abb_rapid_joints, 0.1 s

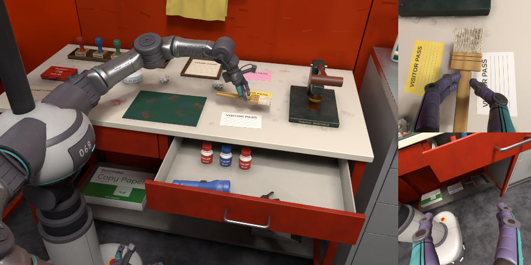R joints 127 54 11 111 24 -37 -36, 303 -164 52, 14 85 -51, 96 -25 -14, 83, tips 0 -50 96, 8 49 97, -8 49 97. L joints 119 53 60 60 99 68 -88, 462 398 174, 42 12 -90, 0 -99 -14, 12, tips 0 12 95, 8 -10 97, -8 -13 97. Torso joints 147. Camera 542 -629 757, -18 79 -58, 98 22 0
T_ROB_R: MoveAbsJ [126.5,53.9,10.5,110.5,23.9,-37.3,-36.1], vmax, fine, tool0;
T_ROB_R: g_MoveTo 83.2;
T_ROB_R: Set_thumb [0.0,-49.8,96.1];
T_ROB_R: Set_index [7.6,49.0,96.9];
T_ROB_R: Set_middle [-7.6,49.0,96.9];
T_ROB_L: MoveAbsJ [118.5,53.2,59.5,59.9,99.0,67.7,-87.7], vmax, fine, tool0;
T_ROB_L: g_MoveTo 11.9;
T_ROB_L: Set_thumb [0.0,11.8,95.5];
T_ROB_L: Set_index [7.6,-10.2,96.6];
T_ROB_L: Set_middle [-7.6,-12.5,96.9];
Set_torso [146.7];

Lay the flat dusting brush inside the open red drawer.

T_ROB_L: MoveAbsJ [119.3,50.4,58.8,64.6,97.5,67.6,-79.6], vmax, fine, tool0;
T_ROB_L: g_MoveTo 0.3;
T_ROB_L: Set_thumb [0.0,1.7,91.3];
T_ROB_L: Set_index [7.6,-2.2,93.4];
T_ROB_L: Set_middle [-7.6,-2.2,92.8];
